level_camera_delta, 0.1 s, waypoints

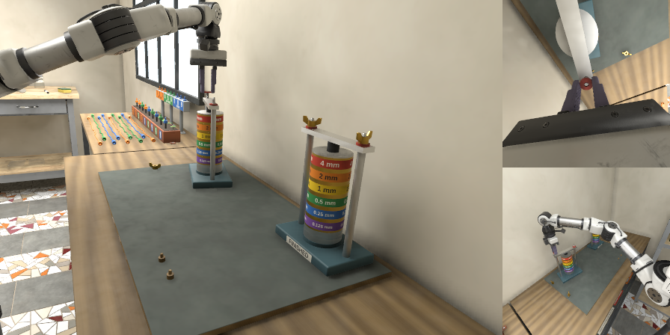R -134 116 1165, 0 100 0, -97 0 -23, 22. Base. Camera 1264, 2 30 95, 100 -5 0

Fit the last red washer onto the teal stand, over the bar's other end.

R500506500500501500478 B500500500
